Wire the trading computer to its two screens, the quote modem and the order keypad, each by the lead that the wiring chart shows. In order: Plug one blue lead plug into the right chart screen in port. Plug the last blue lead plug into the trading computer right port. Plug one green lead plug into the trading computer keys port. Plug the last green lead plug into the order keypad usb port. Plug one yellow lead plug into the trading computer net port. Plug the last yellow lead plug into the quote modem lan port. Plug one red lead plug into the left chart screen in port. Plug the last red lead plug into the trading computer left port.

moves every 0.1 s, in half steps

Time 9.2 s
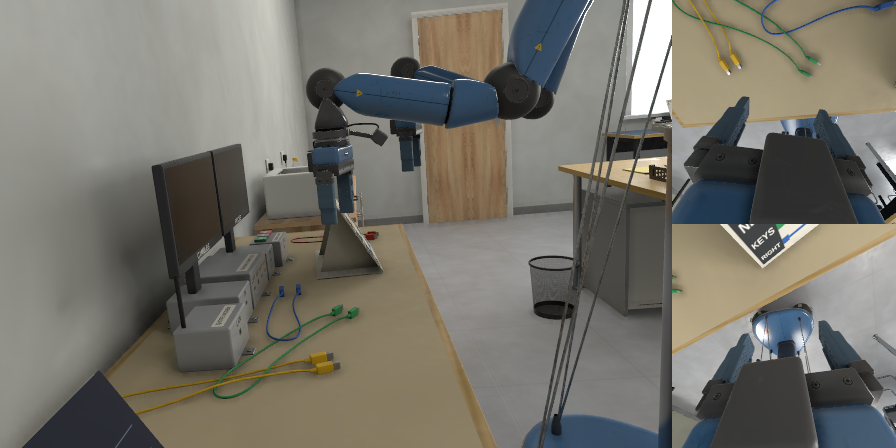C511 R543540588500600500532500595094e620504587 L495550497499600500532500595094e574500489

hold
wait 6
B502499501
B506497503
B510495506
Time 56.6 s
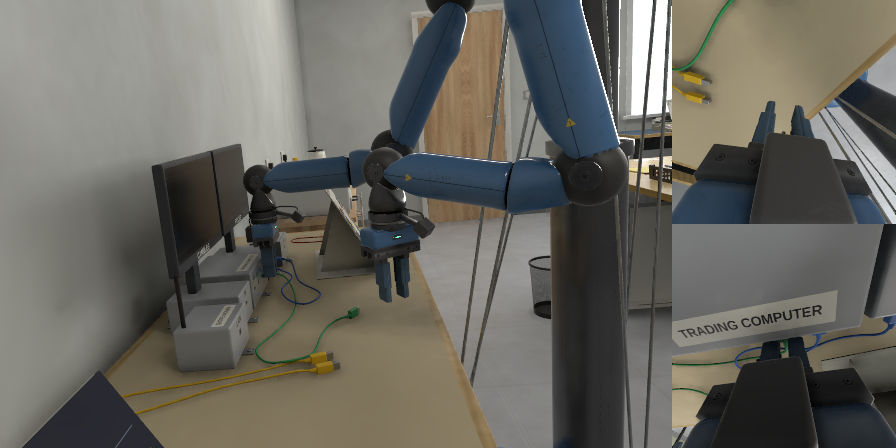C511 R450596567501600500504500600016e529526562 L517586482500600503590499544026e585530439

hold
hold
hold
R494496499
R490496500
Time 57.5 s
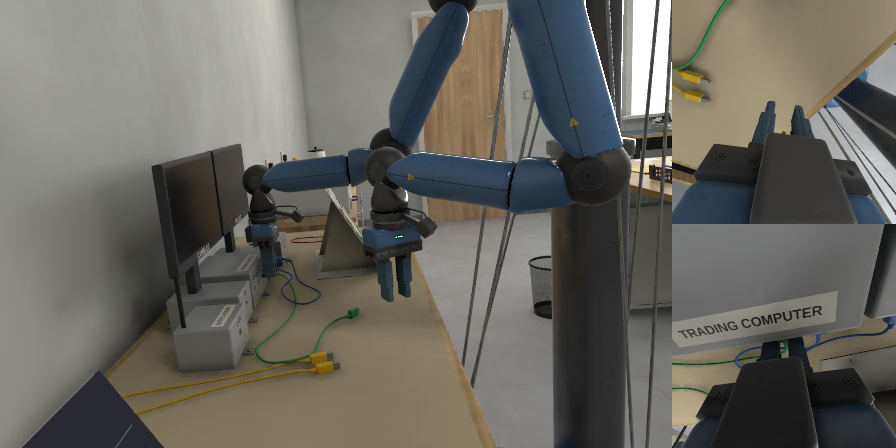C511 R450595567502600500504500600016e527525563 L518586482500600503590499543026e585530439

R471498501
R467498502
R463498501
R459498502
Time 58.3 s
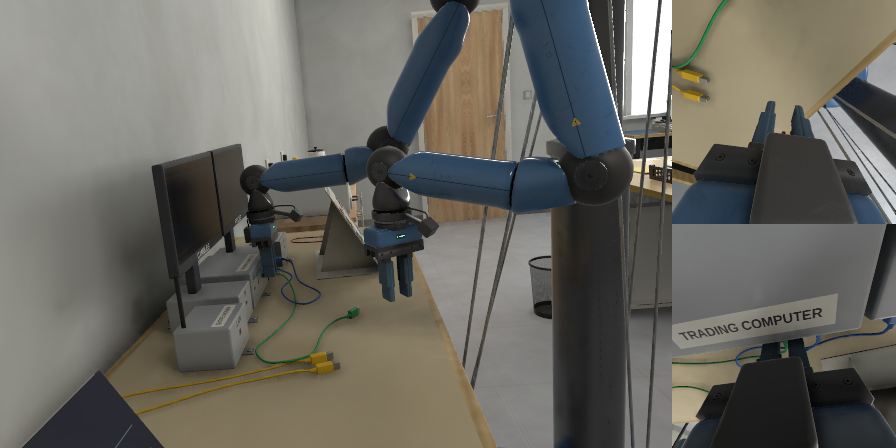C511 R450595567503600500504500600016e526524563 L518586482500600503590499543026e585530439

R498498500
R500496500
R500496500
hold
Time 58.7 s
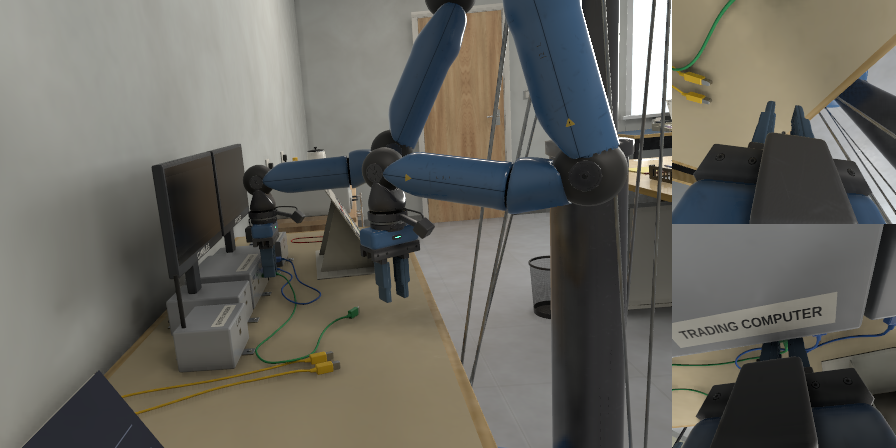C511 R450596567500600500504500600016e529526562 L517586482500600503590499544026e585530439

hold
hold
R500498500
hold
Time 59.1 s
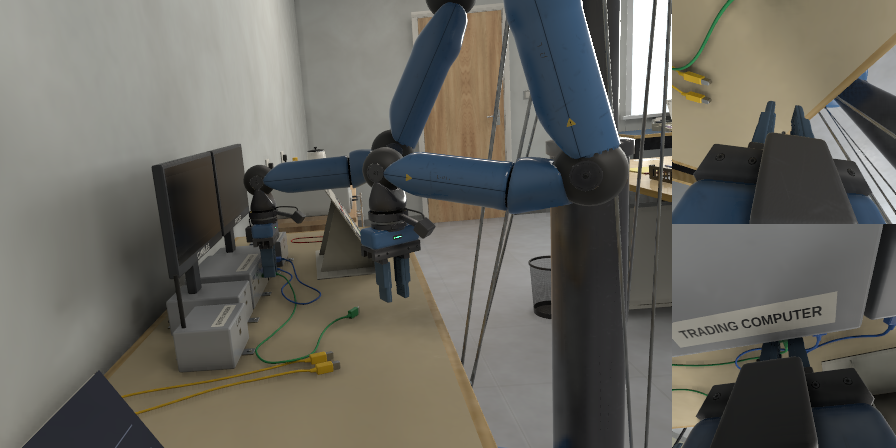C511 R450596567500600500504500600016e529526562 L517586482500600503590499544026e585530439

R502498500
hold
R502498500500500500510
L496500509500508500500
L491500525500518500500
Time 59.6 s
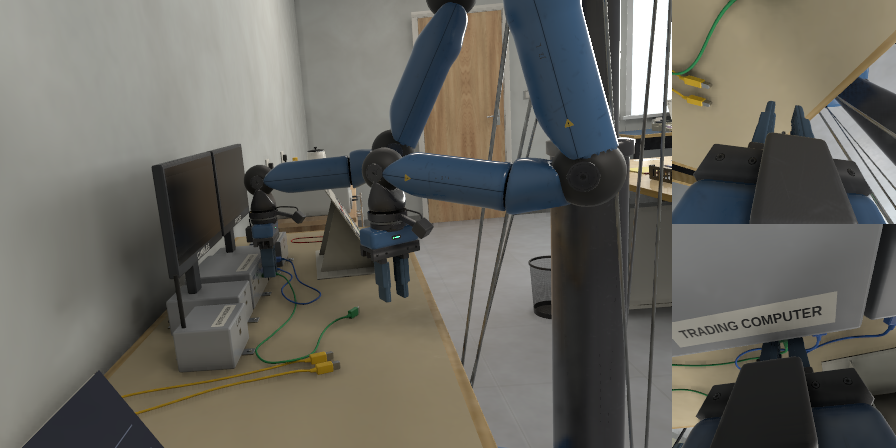C511 R450596567500600500504500600023e529526562 L516586483500600503592498540026e585531439

L482500543498534500500
L472502562498550500500
L463502574500562502500
L460504580500566502500
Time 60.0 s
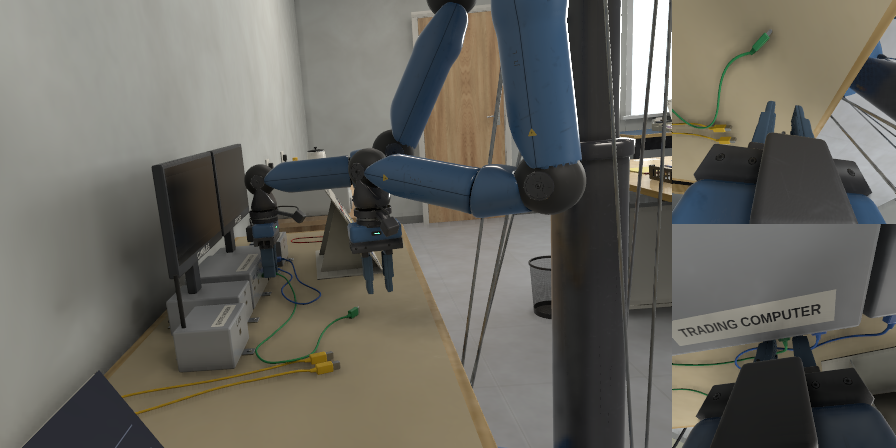C511 R450595567500600500504500600026e529526563 L510587497500600501600500501026e573533444

L460504582500566500500
R500494500500500500518 L460504582500566500500
R500482500500502500500 L466512571500558502500
R502468498500506500500 L475524556500546502500
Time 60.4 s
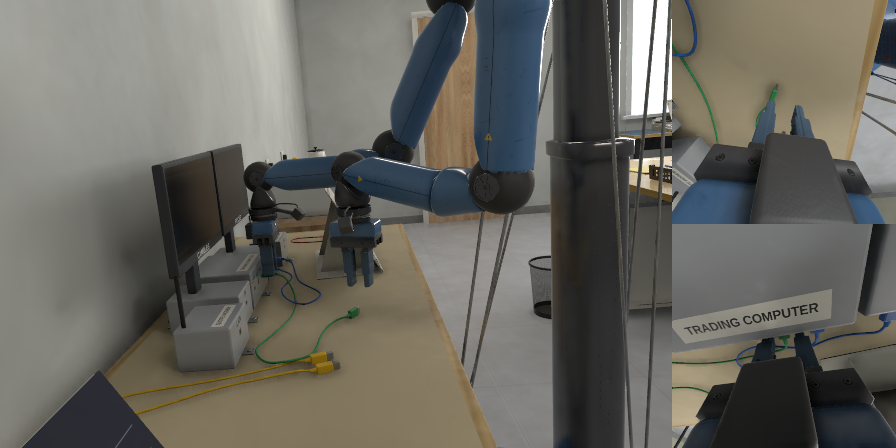C511 R450593567500600500505500600037e529526562 L502590514500600500590500456026e559534456

R505464497502518498500 L485530534500528500500
R507466493504532499500 L493528517502514500500
R512478492507546497500 L497520506
R514492490507558497500
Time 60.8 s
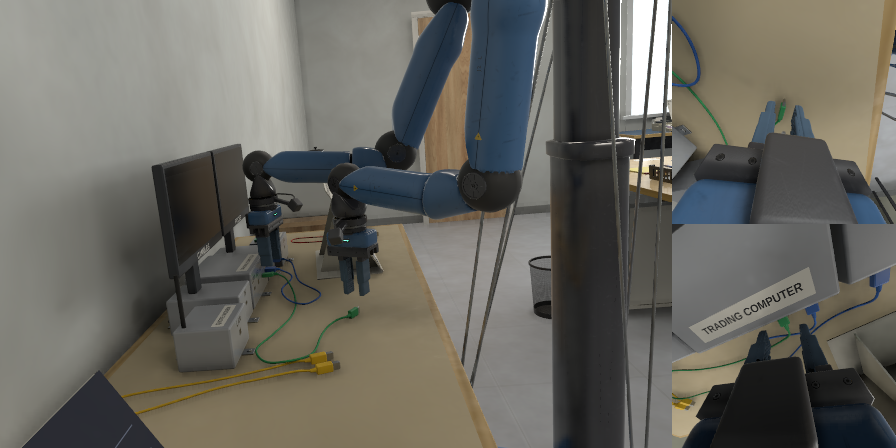C511 R452587566501600504533496594044e531527562 L501595517500600500585500447026e556534460

R514500488507564495500
R516500489507568493500
R517500487507568493500
R517502485505568493500
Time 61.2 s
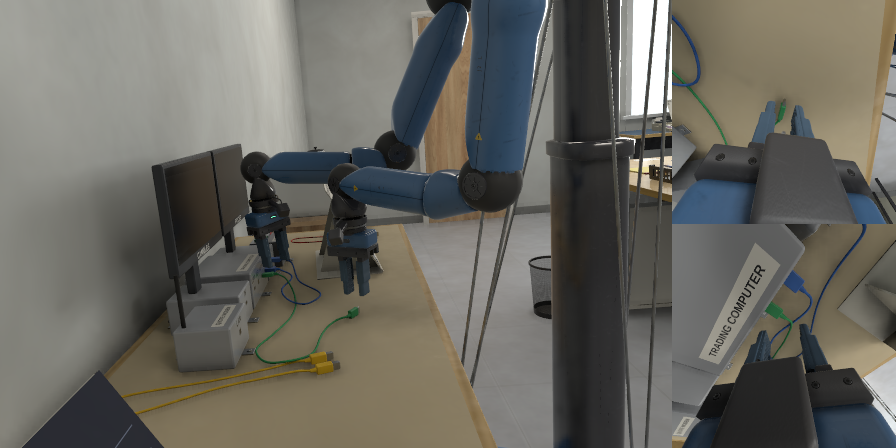C511 R455587563509599507574489566044e530526560 L500595517500600500585500448026e556534460

R517502483505566493500
R517500483504566491500
R518498481502568490500
R518498481502568490500
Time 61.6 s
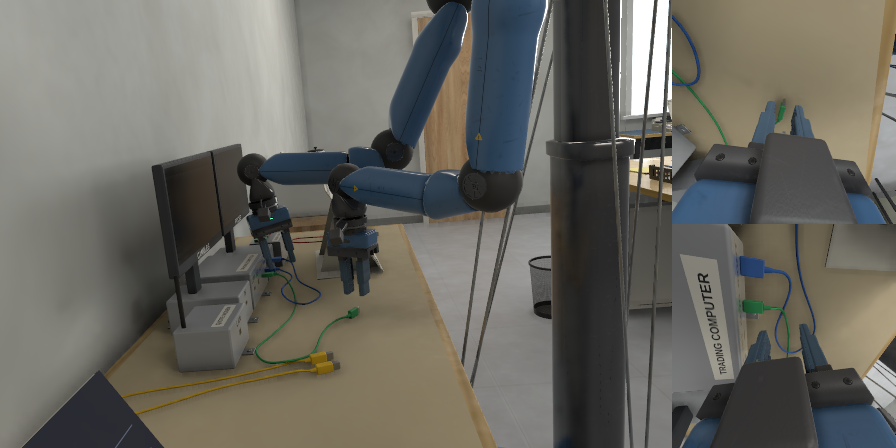C511 R459587559518598502596482521044e528526559 L501595517500600500585500448026e556534460

R518498479500568488500 L500500500
R518494479500566488500
R521490475499566485500
R521488474497566485500
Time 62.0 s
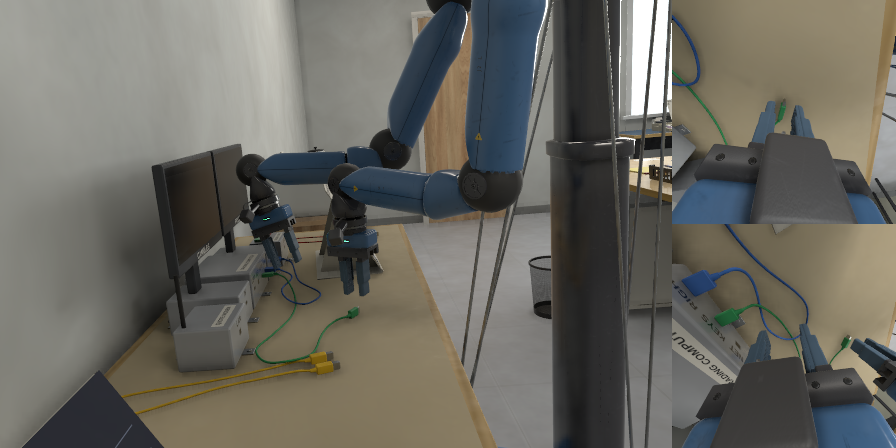C511 R463586554526596490592472473044e528525560 L500595517500600500585500448026e556534460

R517486473495566485500
R517484475492566486500
R517484475490566486500
R517484475488564486500
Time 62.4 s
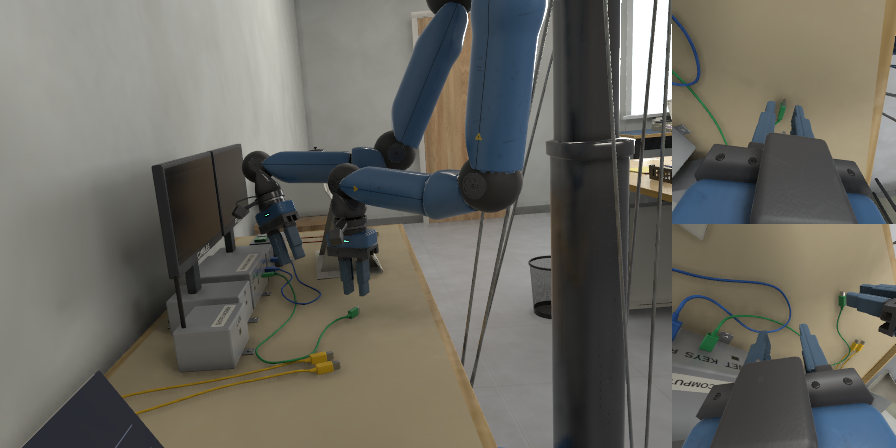C511 R467583548527592471565460435044e530526562 L500595517500600500585500448026e556534460

R515482476488562488500
R512484478488558490500
R509488483489544492500
R506492489493530495500
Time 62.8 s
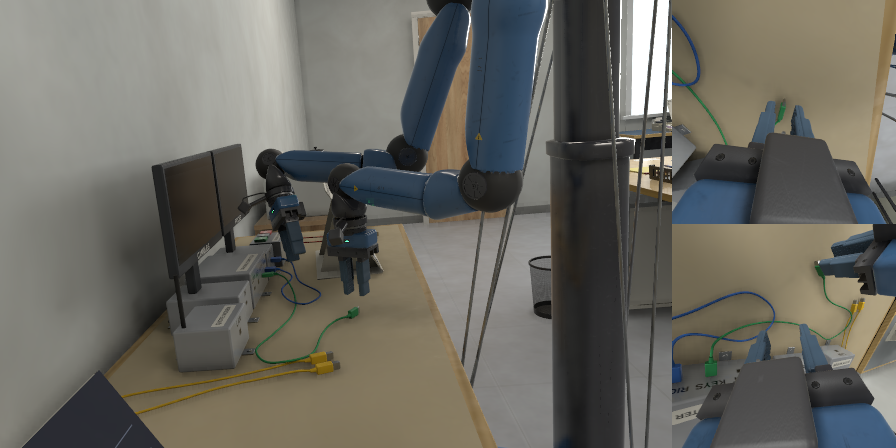C511 R469579544519587455533451419044e537529563 L501595517500600500585500448026e556534460

R503494494496516497500
hold
R500500500
hold
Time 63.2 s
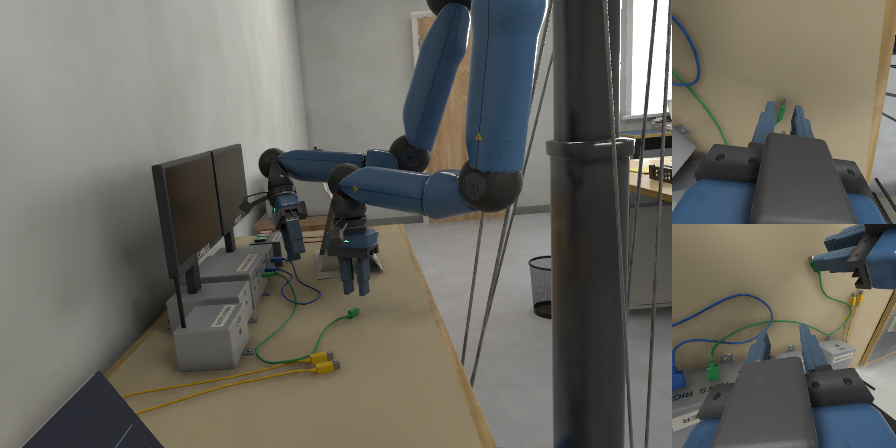C511 R469579543517587453529450419044e539530563 L500595517500600500585500448026e556534460

hold
hold
L500512498500504500500
L501524496498506500500
L501536496498506500500
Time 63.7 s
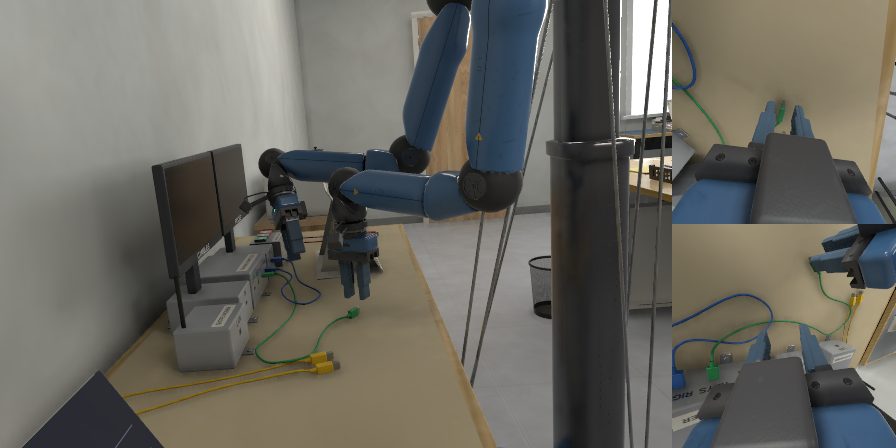C511 R469579543517587453529450419044e539530563 L501598517500600500584500446026e556534460

L498542498500508500500
L500534498
L500520498
L500508500500502502500
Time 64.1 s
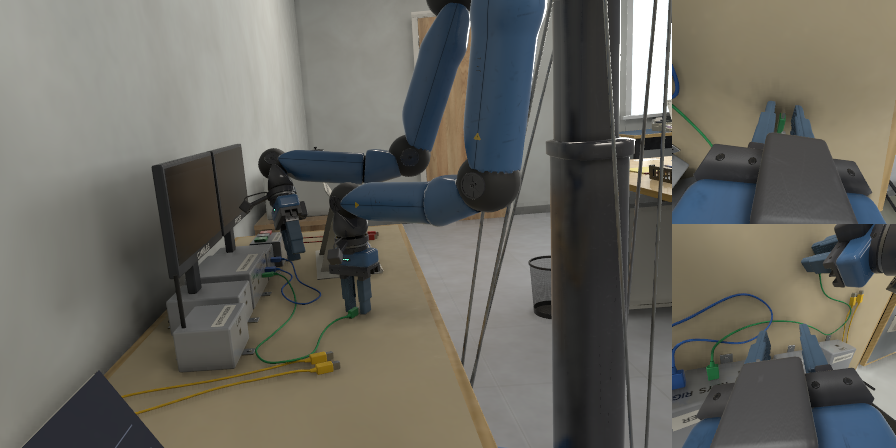C511 R469579543517587453529450419044e539530563 L501605516500600500582499443026e555534460

hold
hold
L500500498500500500474
hold
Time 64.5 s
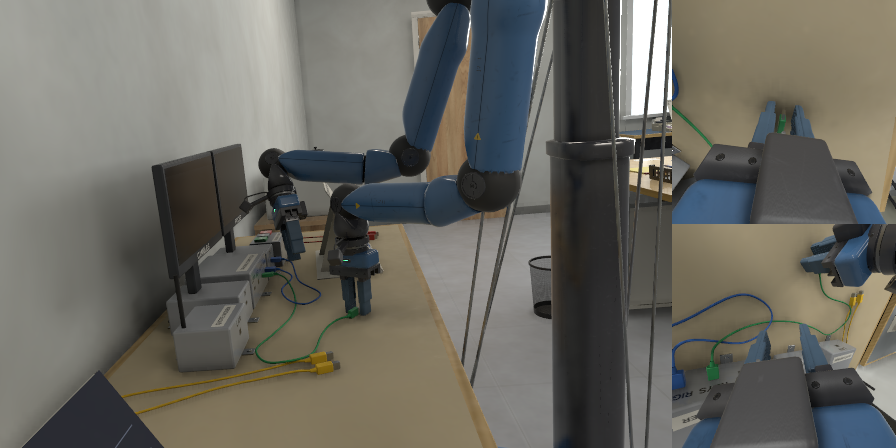C511 R469579543517587453529450419044e539530563 L500605516500600499581500442026e555534460

L500498500
hold
hold
L500500500
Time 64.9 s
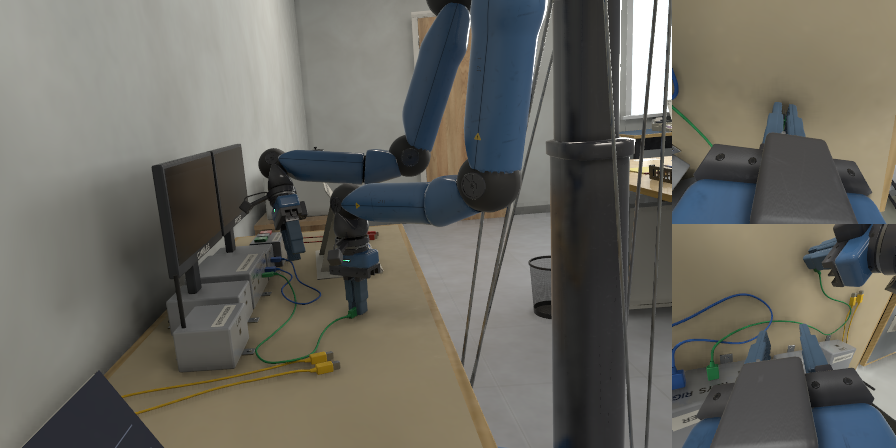C511 R469579543517587453529450419044e539530563 L500605516500600499581500442008e555534460

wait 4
L498500500
hold
hold
hold
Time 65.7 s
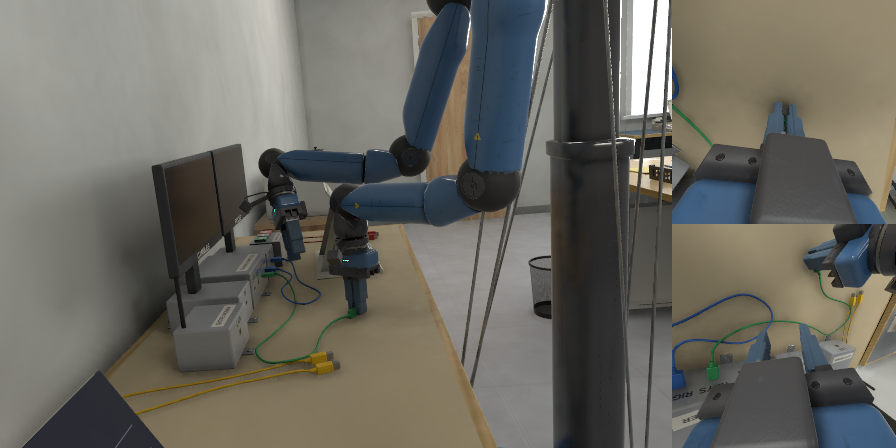C511 R469579543517587453529450419044e539530563 L500605516500600499581500442008e555534460

L500484500
L500468500
L500448500500494498500
L496438501499488496500
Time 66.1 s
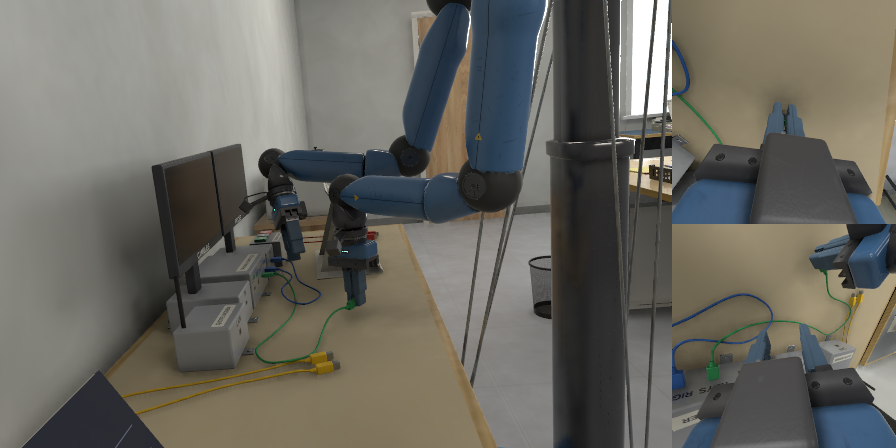C511 R469579543517587453529450419044e539530563 L500598516500600500583500444008e556534460

L491448502494474489500
L484466507491460484500
L478482510492446478500
L475494514493438474500
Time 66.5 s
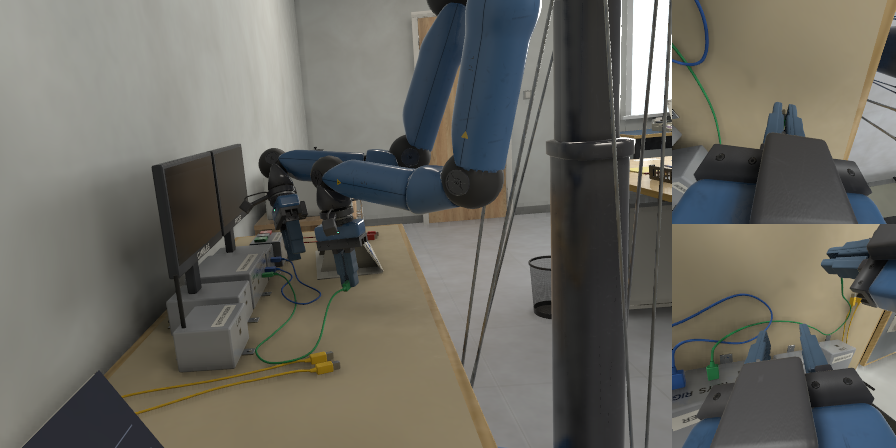C511 R469579543517587453529450419044e539530563 L497590518512599497594488470008e548532466

L475500516495436473500
L477498516499436473500
L476498518503436474500
L474498519505436474500
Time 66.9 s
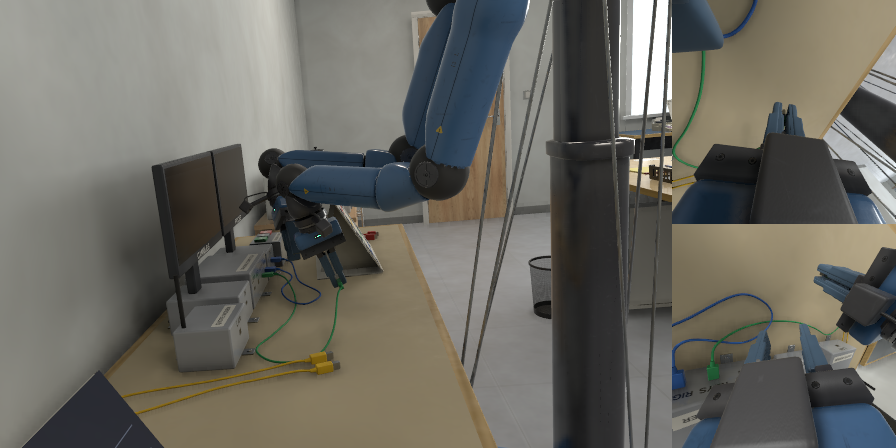C511 R469579543517587453529450419044e539530563 L491590522532594506593467517008e537529471

L472498521509434475500
L470496521513434476500
L469498523514436478500
L467498524516436481500
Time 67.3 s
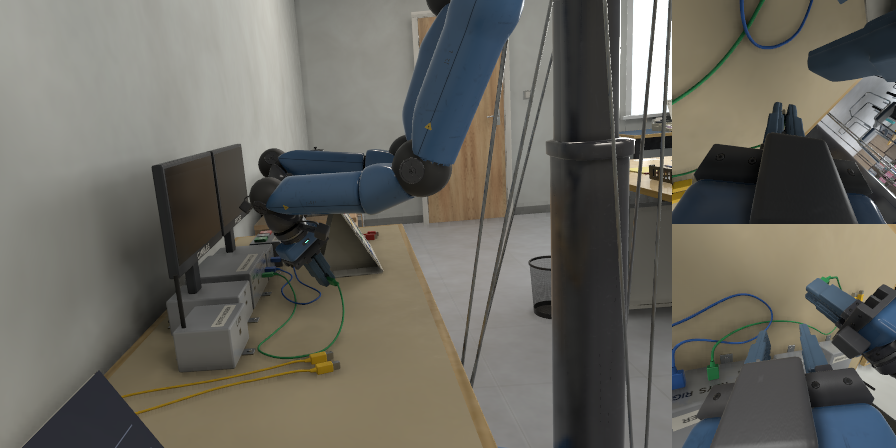C511 R469579543517587453529450419044e539530563 L485590526540586532567448554008e531527470

L467496524519434483500
L465496522523434486500
L461496521525436488500
L459496521526436491500
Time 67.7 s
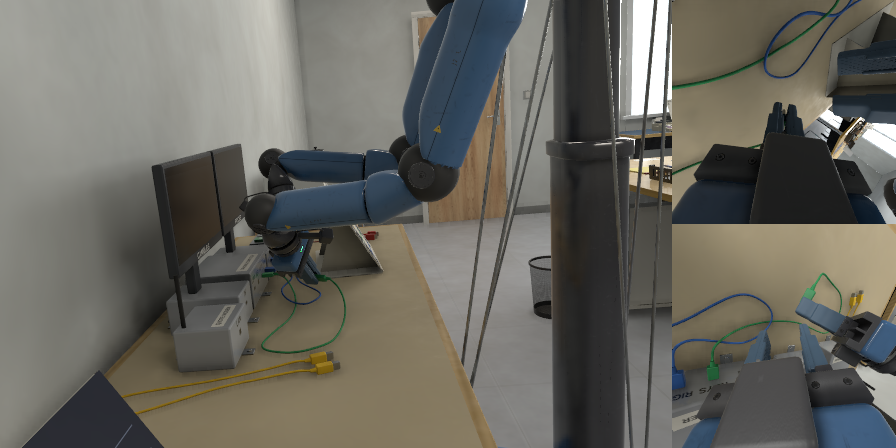C511 R469579543517587453529450419044e539530563 L477589532526574562528432568008e533529465

L459496521527434495500
L457496520527434499500
L458496516526438501500
L461496513524442504500
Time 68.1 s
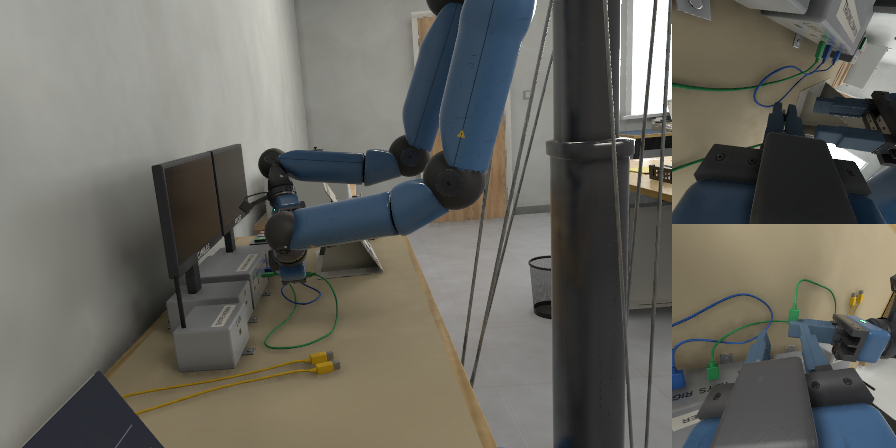C511 R469579543517587453529450419044e539530563 L467588536493558581494419558008e543532460

L470496509517456505500
L482498507511472504500
L491498504506486503500
hold
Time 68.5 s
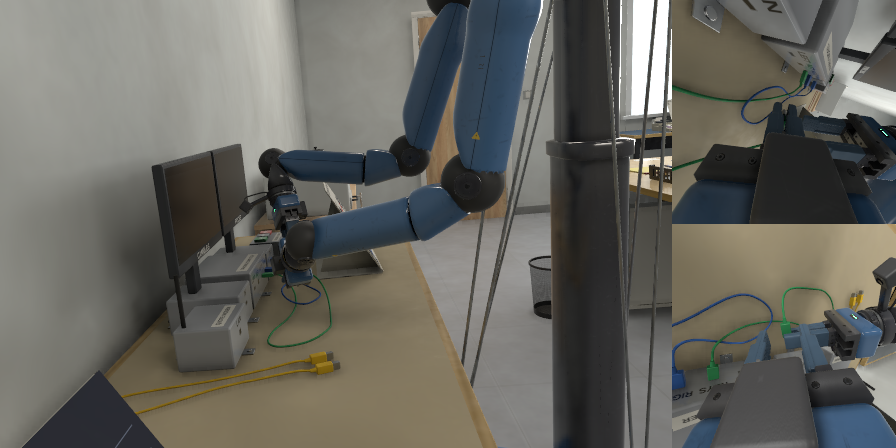C511 R469579543517587453529450419044e539530563 L463588537472550582483413547008e549533459

hold
L502500500500500500500
hold
R500502498
R501512492
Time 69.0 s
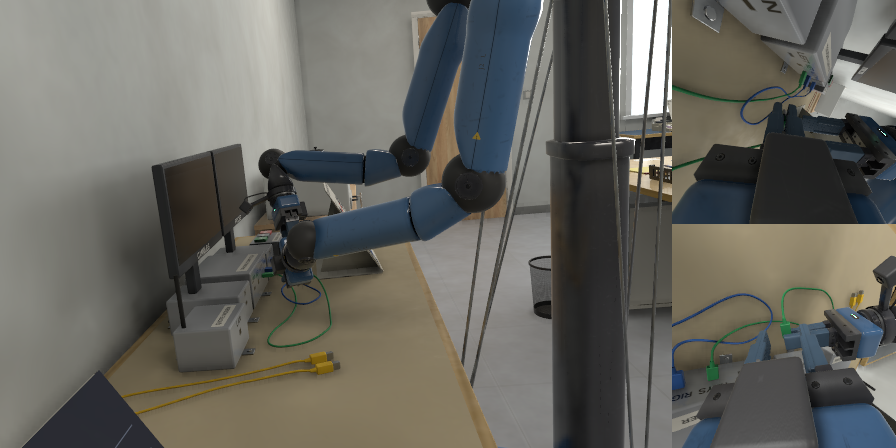C511 R469580543517587453529450419044e539530563 L463588537471550582483413547008e549533459

R505522487500502502500
R508534481
R508540477
R506532481
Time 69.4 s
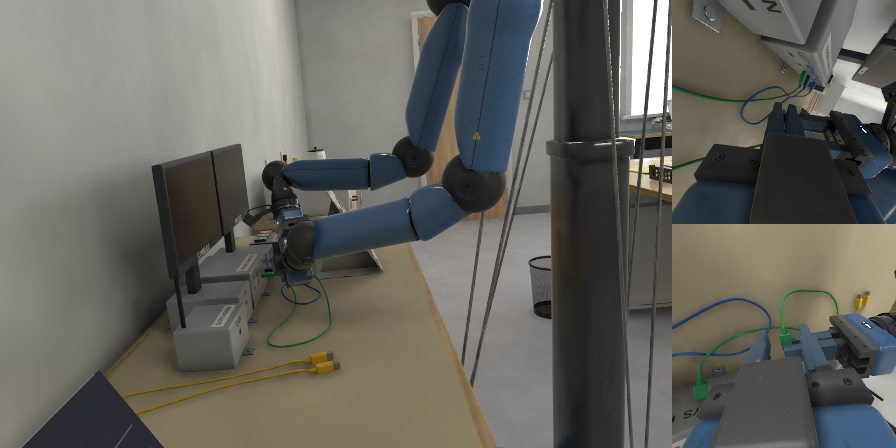C511 R471587539517587453529450418044e541530562 L463588537471550582483413547008e549533459

R504520489
R501510494 L500500500
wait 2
R500498500500500500460
R500498500500500500460
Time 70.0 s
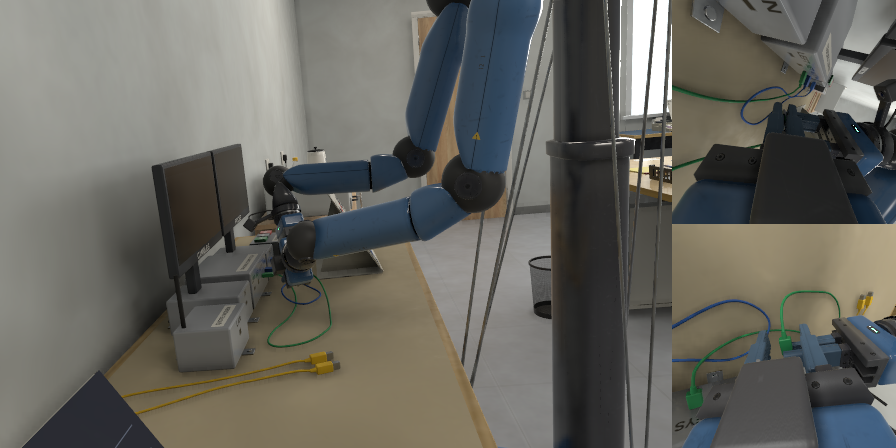C511 R471589538516587453529450418044e541530562 L463588537471550582483413547008e549533459

R500498500500500500460
hold
R502500500500500500460
hold
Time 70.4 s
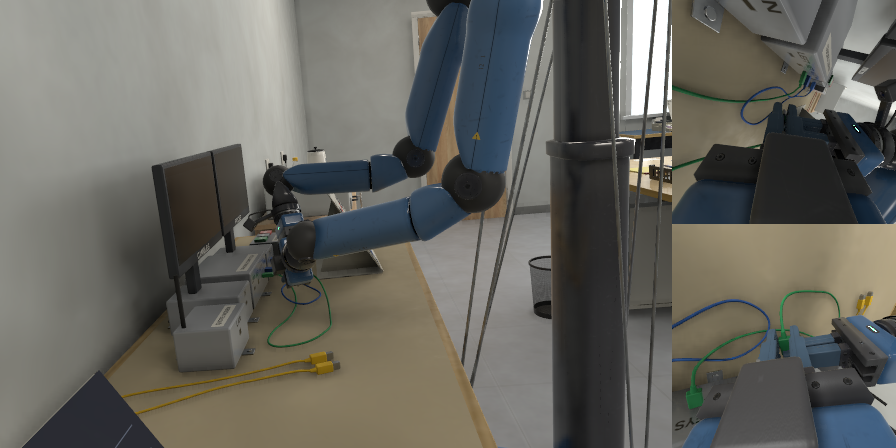C511 R471589538516587453529450418017e541530562 L463588537471550582483413547008e549533459

hold
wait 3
L500498500500500500518
hold
hold
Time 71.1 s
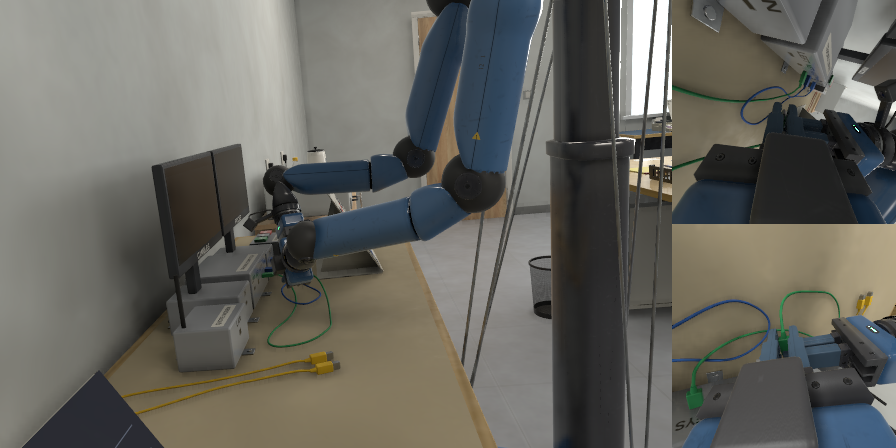C511 R471589538516587453529450418016e541530562 L463588537471550582483413547016e549533459

hold
hold
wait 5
L501498494
L504494489
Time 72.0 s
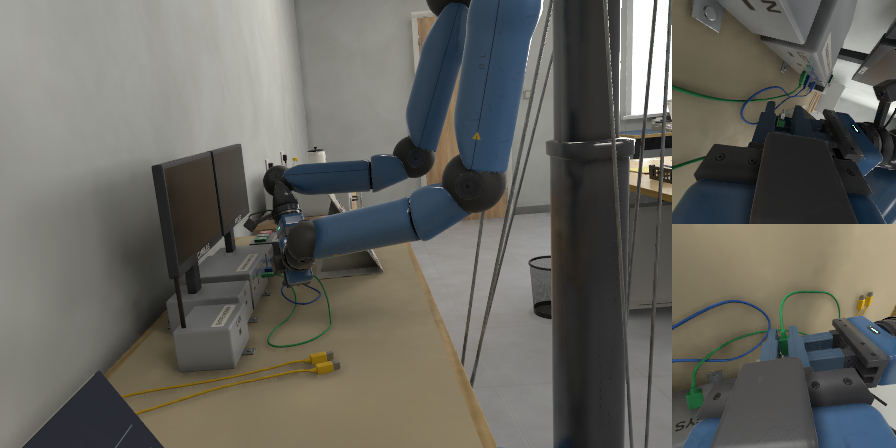C511 R471589538516587453529450418016e541530562 L463587537471550582483413547026e549533458

R499498508502500500500 L512486470496500499500
R498496520506502501500 L519478445491500496500
R500494545509504504500 L528482418481502492500
R501490580517508505500 L536494395466502487500
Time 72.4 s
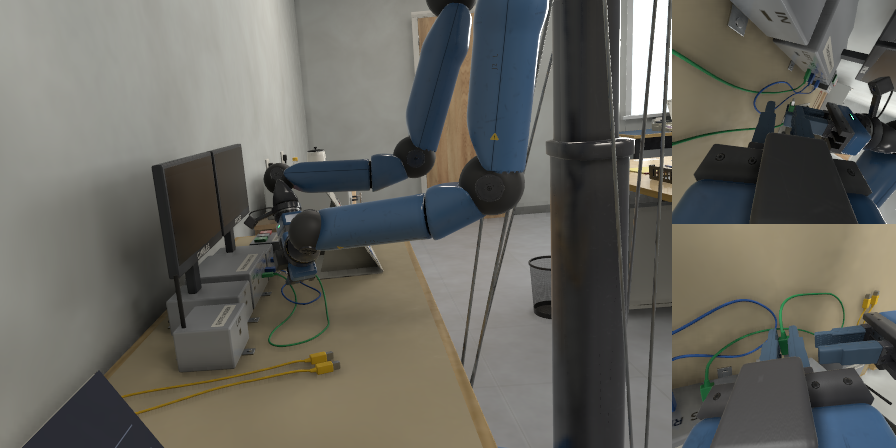C511 R471588543515589456528454416016e542531562 L467584525473557578481418554026e556534455

R498488607523510506500 L539504379450502482500
R497486624525512507500 L541512369441502481500
R495488633525514507500 L540514363437502478500
R493490635524516504500 L541514361437502478500
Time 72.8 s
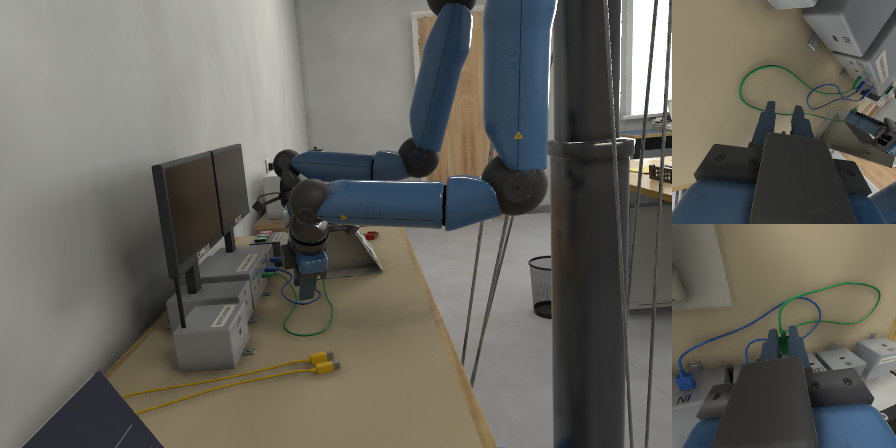C511 R471586568507595471522470407016e544531566 L475586497484586549473449582026e563534453

R491494635522516504500 L540514365437504478500
R489498634522516504500 L541518371441504481500
R487502634520514504500 L532522394450502484500
R489506634518514503500 L522532427466502487500
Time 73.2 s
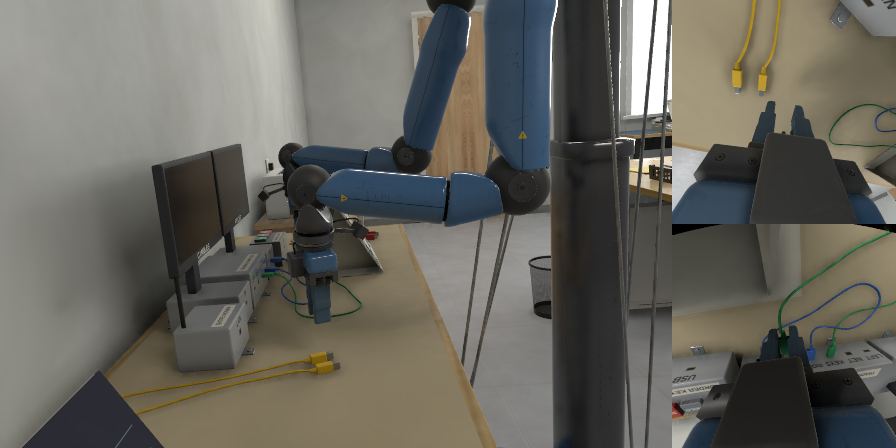C511 R469585597501599485511484402016e540529573 L483590471497600509471490595026e564534452

R491510635518514501500 L512532458479502492500
R493512633518516501500 L503524482
R495516623516514501500 L501512496
R494522605512512500500
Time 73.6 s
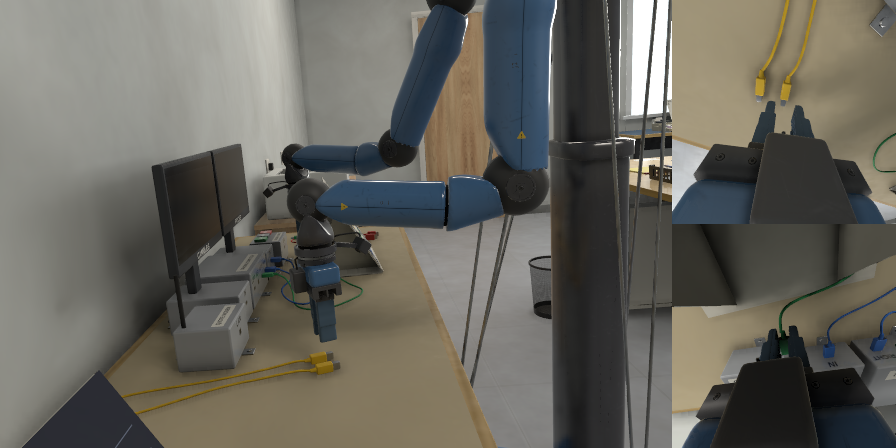C511 R468588626500600496500496400016e534525583 L485595465501600500471500596026e563534453

R490528575508508501500
R484536542506506501500
R484534517 L500500500
R487524506
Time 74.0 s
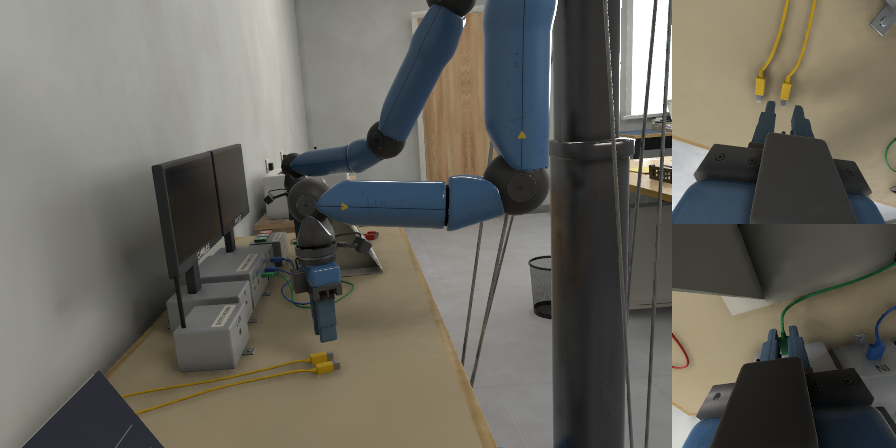C511 R465596637500600500495500400016e528520590 L485595465501600500471500596026e563534452

R490514500
hold
hold
hold
hold
